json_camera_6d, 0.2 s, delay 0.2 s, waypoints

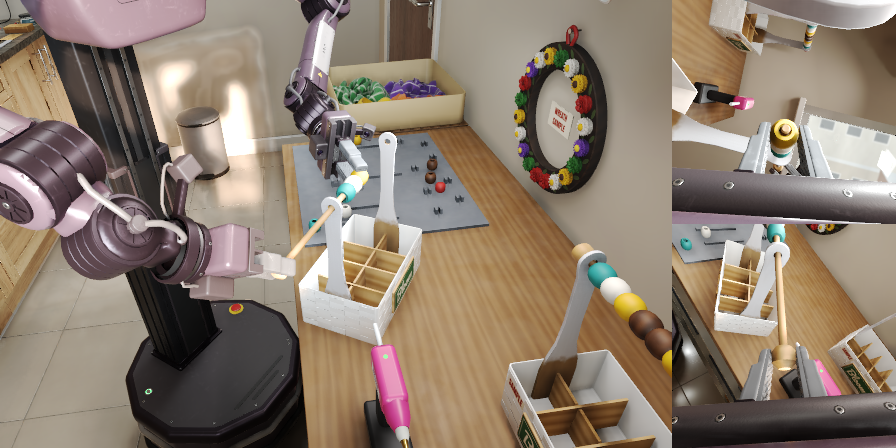R -74 55 600, 62 20 76, 78 -19 -59, 23. L 35 -80 793, 36 62 -70, 11 -77 -63, 28. Base. Camera 656, -5 -82 -57
{"right": {"position": [-0.074, 0.055, 0.600], "rotation": [-0.022, -0.961, 0.277, 0.785, -0.188, -0.591], "gripper": 0.023}, "left": {"position": [0.035, -0.080, 0.793], "rotation": [0.925, -0.149, 0.349, 0.112, -0.771, -0.626], "gripper": 0.028}, "base": [0.000, 0.000, 0.000]}

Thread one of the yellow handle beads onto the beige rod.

{"right": {"position": [-0.074, 0.054, 0.600], "rotation": [-0.015, -0.962, 0.271, 0.777, -0.182, -0.602], "gripper": 0.013}, "left": {"position": [0.033, -0.078, 0.791], "rotation": [0.925, -0.149, 0.349, 0.112, -0.771, -0.626], "gripper": 0.023}, "base": [0.000, -0.001, 0.000]}
